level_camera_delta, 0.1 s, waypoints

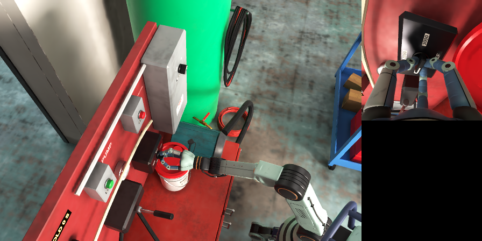R -116 1242 598, -97 6 24, -1 96 -27, 8, tips 0 -15 146, 7 7 144, -7 9 143. Camera 1604, -2 84 54, 100 3 0

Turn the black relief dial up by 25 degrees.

R500500500473502506492t500510495i495494497m503493497
